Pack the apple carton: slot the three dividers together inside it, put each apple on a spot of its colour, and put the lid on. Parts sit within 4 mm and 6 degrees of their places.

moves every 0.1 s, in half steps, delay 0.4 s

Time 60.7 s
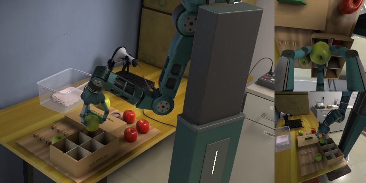C526 R469709603500600500544500410056t500464652i532519652m469518652e538676593

Ri487490496
R499506498i487490496
R498514496i487490495
R497526495i487490495
R497538495i487490495
R498540496i487490496m512492496
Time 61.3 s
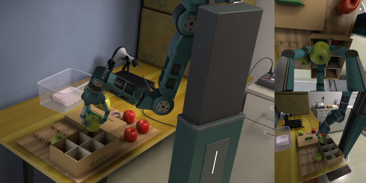C526 R469709603500600500544500410056t500464652i532519652m469518652e538676593

R499534498i487490496m512492496
R500522500t500506498i493495498m506496498
R500512500t500499500i499500500m501500500
Ri501500500m499500500
Rt500499500i501501500m499501500
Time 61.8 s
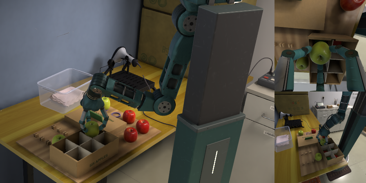C526 R469716602501600500544500410056t500464652i532519652m469518652e540677593

Rt500498500i502501500m498501500
Rt500494500i505503500m495503500
Ri504502500m495503500
hold
hold
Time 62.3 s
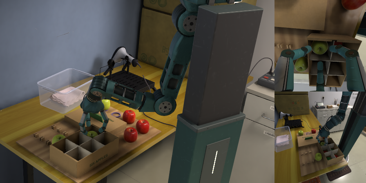C526 R469718602500600500544500410059t500462652i534520652m468519652e540677593

R502494504
R505486509498502501500
R518480527498504501500
R533480546500506500500
R545486567502508499500
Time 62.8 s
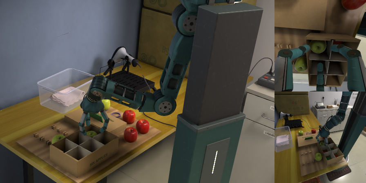C526 R469718602500600500544500410069t500457652i537522652m463521652e540677593

R554494578500510500500
R558502587500510500500
R559506589502512499500
R558508587502512499500
R558508587502512499500
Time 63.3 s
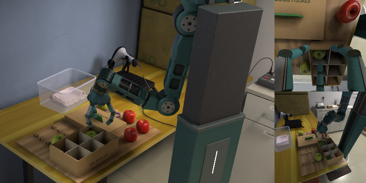C526 R476713613500600500539500408069t500457652i537522652m463521652e545677594

R558508587502510499500
R558508587502510499500
R561508588502512499500
R559508584502512499500
R550508575503510501500
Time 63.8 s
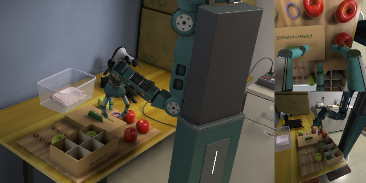C526 R493714637500600499529499404069t500457652i537522652m463521652e554678593

R541506562503508501500
R529504544
R518504527500502500500
R509504513
hold
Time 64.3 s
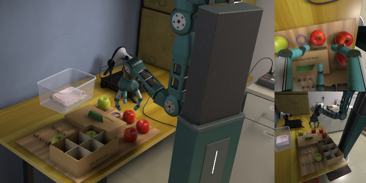C526 R505716656500600500521500402069t500457652i537522652m463521652e554678593

R500502500502502499500
hold
hold
R498510501
R498520501
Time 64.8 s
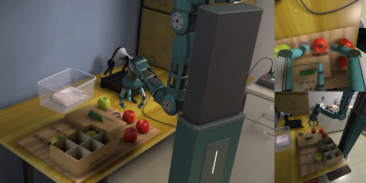C526 R509716661499600500519500402069t500457652i537522652m463521652e552678595

R497536499
R497548499
R498554501
R498550501
R500540500
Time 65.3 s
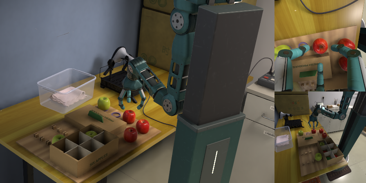C526 R509719661500600500518500402069t500457652i537522652m463521652e553678594

R500528500t500503500i498499500m502499500
R500516500t500505500i496498500m504498500
Rt500505500
R500504500t500505500i496498500m504498500
Rt500505500i496498500m504498500
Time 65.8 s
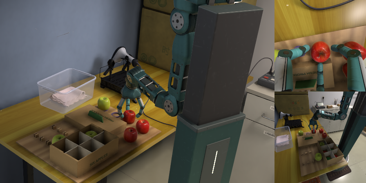C526 R508730661500600500518500402069t500457652i537522652m463521652e554678593

Rt500501500i499500500m504498500
Rt500499500m504498500
Rt500504499i496497499
Rt500509498i490494498m507496498
Rt500514496i485491495m512493496
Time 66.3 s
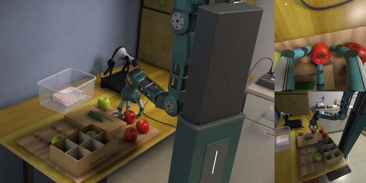C526 R508731661500600500518500402059t500463653i534520653m468518652e554678593

Ri485491495m513493495
R500500500m512493496
R500490500
R500476500
R498450501
R498426501
R498414501
R499416498
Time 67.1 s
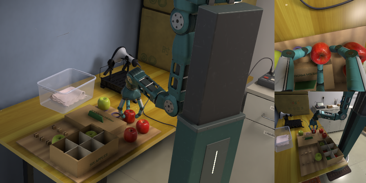C526 R508729661500600500518500402055t500464652i532519652m470517652e554678593

R495432487499496498500
R490450471499494498500
R480472443499490498500
R470486416498486501500
R466498398498482501500i487491496
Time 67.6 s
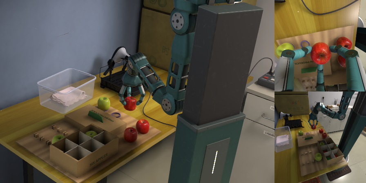C526 R508709660500600501519501402055t500464652i532519652m470517652e551678596

R463506393500480500500i487491496
R462510391500480500500i487491496
R462512391498480501500i487491496
R460512392498480501500i487490496
R459514390497480499500i487490496
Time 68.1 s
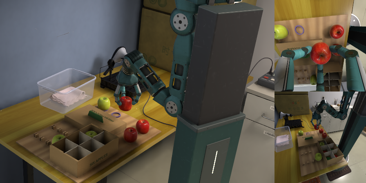C526 R501705639500600501532501405055t500464652i532519652m470517652e557678592

R459514390497480499500i487490496
R460512392498480501500i487490496
R465510401498482501500i487490496
R470510414498486501500i487490496m512493496
R479508441498490501500i487490496
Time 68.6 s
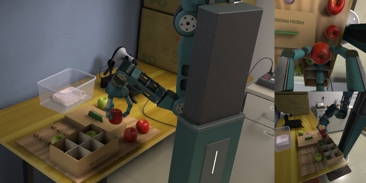C526 R492707614501600501547500412055t500464652i532519652m470517652e560677593

R486506464497494499500i487490496
R492504484497496499500i487490496
Ri487490496
Ri487490496
Ri487490496
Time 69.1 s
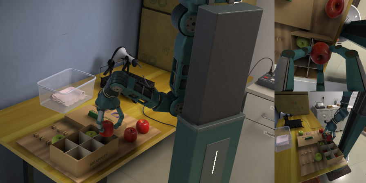C526 R484709593500600501558500418055t500464652i532519652m470517652e553678594

Ri487490496
R500510500i487490496
R499518498i487490496
R499532498i487489496
R499540498i487489496
R500538500i487489495
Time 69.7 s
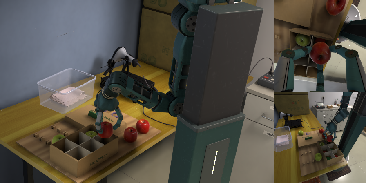C526 R484709592500600500559500419055t500464652i532519652m470517652e553678594

R500528500t500509498i490492497m509494497
R500516500t500503499i497497499m503498499
R500508500t500499500i501500500m499500500
Rt500499500i501501500m499501500
Rt500498500i501501500m498501500
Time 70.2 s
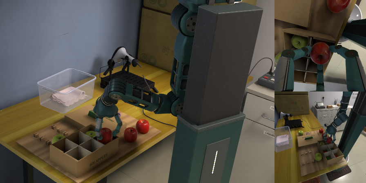C526 R484717592500600500559500419056t500464652i532519652m470517652e555678595

Rt500497500i502501500m497502500
Rt500494500i504502500m495503500
Rm495503500
hold
R501500502
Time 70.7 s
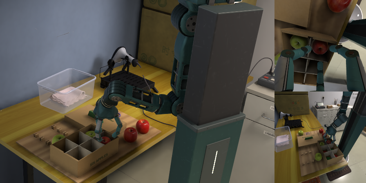C526 R484718592500600500559500419060t500462652i534520652m468518652e556678595

R500492504
R500482518500502500500
R496478540500504500500
R494480566500506500500
R492488590500506500500
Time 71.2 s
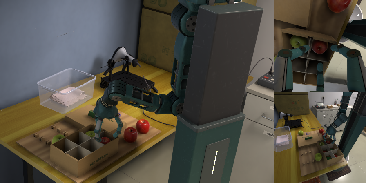C526 R484718592500600500559500419069t500457652i537522652m463521652e556678595

R492496603500508500500
R490502608501508502500
R490504608503508501500
R490506608503508501500
R490508608502508499500
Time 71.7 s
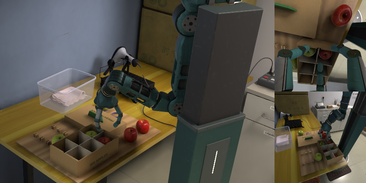C526 R482713610500600499554499416070t500457652i537522652m463522652e554678594

R489506609502510499500
R489506609503510501500
R490506608503508501500
R492506607501508502500
R490506608500508500500
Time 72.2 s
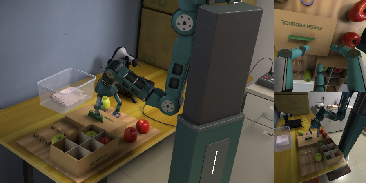C526 R480714635500600499549499413070t500457652i537522652m463522652e548678596

R490506607502508499500
R490506608503508501500
R490506604503508501500
R492506590503508501500
R494504571502506499500
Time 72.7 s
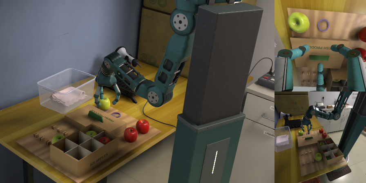C526 R478715663500600499542499409070t500457652i537522652m463522652e536675606

R495504547500504500500
R497502529
R499502512
hold
hold
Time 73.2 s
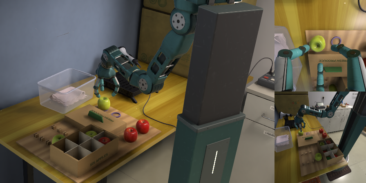C526 R476716687500600499536499407070t500457652i537522652m463522652e526668623

R499510498
R497518499
R497534499
R497546499
R499554498
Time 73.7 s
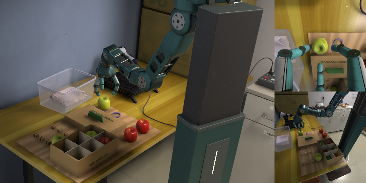C526 R475716688500600500536500407070t500457652i537522652m463522652e526668623

R499552498
R500540500
R500526500t500503500i498499500m502499501
R500514500t500505500i496498500m504498501
R500508500t500505500
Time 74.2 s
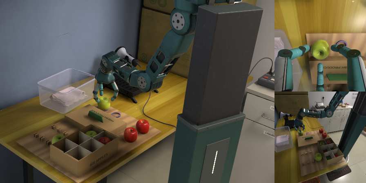C526 R475727688500600499536499407070t500457652i537522652m463522652e526668623

Rt500505500i496498500m505497500
Rt500501500i496497500m505497500
Rt500499500i499500500m505497500
Rt500503499i497498499m503498499
Rt500508498i491495497m509495497
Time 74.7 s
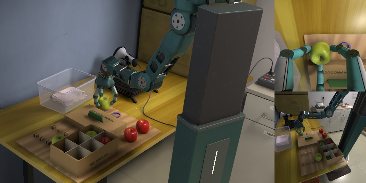C526 R475730688500600500536500407061t500462653i534520653m466519653e526668623

Rt500512497i486492496m514492495
R500500500t500512497i485491495m515491494
R500490500m514492495
R500476500
R498452501
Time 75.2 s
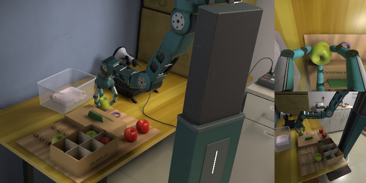C526 R475730688500600500536500407057t500463652i533519652m469518652e526668623

R498430501
R498418501
R501422497
R497436486500498500500
R491454469500492500500
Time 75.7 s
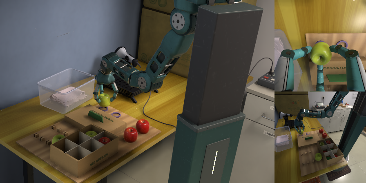C526 R475721688500600500536500407057t500464652i533519652m469518652e526668623

R482472439500484500500
R478484414499478498500
R474494397499474498500
R473502390500472500500
R472506389500470500500
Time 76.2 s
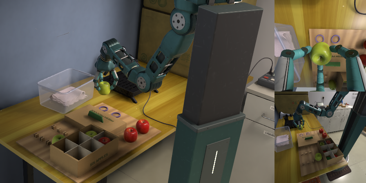C526 R474706683500600500539500408057t500464652i533519652m469518652e525668622

R473506390498470501500
R471506391498470501500
R471508391498472501500i485493496m514493496
R470508389499472498500i485493496m514493496
R472506389499472498500i485493496m514493496
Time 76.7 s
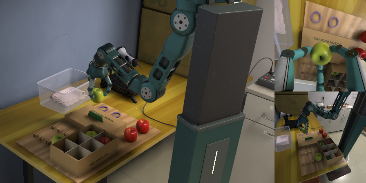C526 R467705657500600501560501420057t500464652i533519652m469518652e529673610

R470506389498470501500i485493495m514493495
R473506390498470501500i485493495m515493495
R473506390498470501500i485493496m515493495
R471506391498472501500i485493496m514493496
R470508389498472501500i485493496m514493496
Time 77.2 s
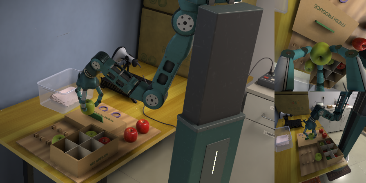C526 R460706628500600501578500438057t500464652i533519652m469518652e532675601

R470506389497472499500i485493496m515493496
R471506391497472499500i485493496m515493496
R473506395498472501500i485494496m515493495
R477506406500474500500i485494496m515494495
R480504422500478500500i484494496m515494495
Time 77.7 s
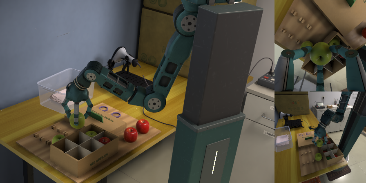C526 R452708600500600501592500460057t500464652i533519652m469518652e531675594

R486502446498486501500i484494495m515494495
R492502466498492501500i484494495m515494495
R496502484i484494495m515494495
Ri484494496m515494495
Ri484494496m515494495
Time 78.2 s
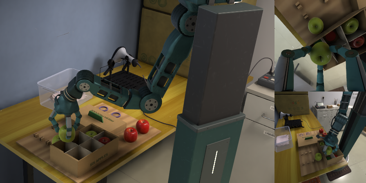C526 R446709575500600501598500482057t500464652i533519652m469518652e524672587

Ri484494496m515494496
Ri484494495m515494495
R500510500i484494495m515494495
R500520500i484494495m515494495
R500534500i484494496m515494496
R500540500i484495496m515494496
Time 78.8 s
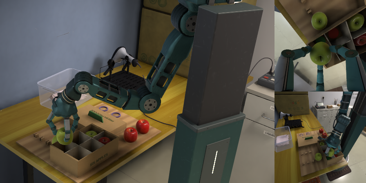C526 R445709573500600500599500484057t500464652i533519652m469518652e524672586

R500538500i484495495m515494495
R500528500t500508498i488496497m511496497
R500516500t500503499i496499499m504498499
R500508500t500499500i501500500m499500500
Rt500499500i501501500
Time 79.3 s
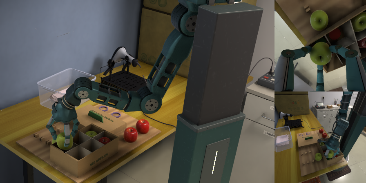C526 R445715573500600500599500484057t500464652i533519652m469518653e525673586

Rt500498500i501501500m499501500
Rt500497500i502501500m497502500
Rt500495500i503502500m494503500
hold
Rt500497500
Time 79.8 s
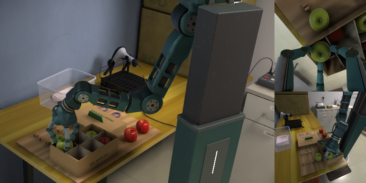C526 R445718573500600500599500484060t500462652i534520652m468519653e526673587

R503498501
R504488503500502500500
R514480511500510500500
R529476521500520500500
R546484533500528500500
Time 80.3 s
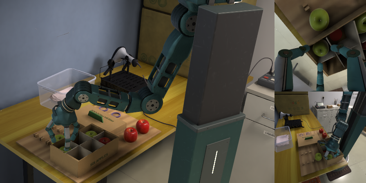C526 R445718573500600500599500484069t500457652i537521652m463522653e526673587

R554490540500534500500
R558498542500538500500
R558502542500538500500
R558506542502538499500
R558506542501538497500
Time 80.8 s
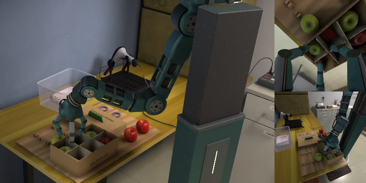C526 R452713578500600500595500469070t500457652i537521652m462522653e530674588

R558506542499538498500
R558506542500538500500
R558506542502538499500
R559506541502538499500
R559506541502538499500
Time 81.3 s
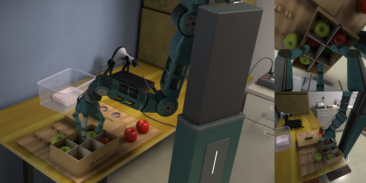C526 R467713589500600500579500439070t500457652i537521652m462522653e542677591

R559508541499538498500
R558506542499538498500
R558506542500538500500
R558506542502538499500
R558506542502536499500
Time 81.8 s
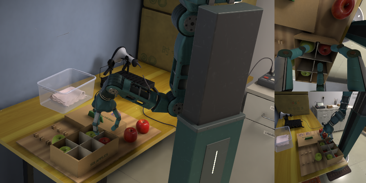C526 R482714599499600500554500416070t500457652i537521652m462522653e553678594

R558506542502536499500
R559506541499538498500
R556506539499536498500
R550506535502532499500
R539506527502526499500
